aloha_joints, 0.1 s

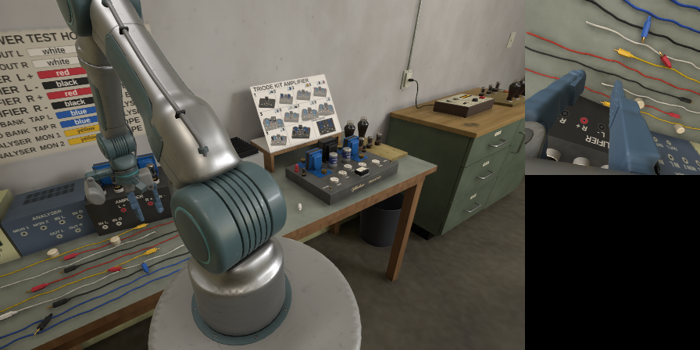R joints 3 39 111 -1 30 13, 542 -33 96, 0 -1 -100, 27 96 -1, 43. Torso joints 253. Base. Camera -216 179 589, 62 -62 -49, -73 -68 -7
[0.060, 0.686, 1.933, -0.014, 0.517, 0.225, 0.47, 0.253, 0.000, 0.000, 0.000]

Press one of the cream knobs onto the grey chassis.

[-0.005, 0.761, 1.805, -0.003, 0.562, 0.279, 0.47, 0.253, 0.000, 0.000, 0.000]
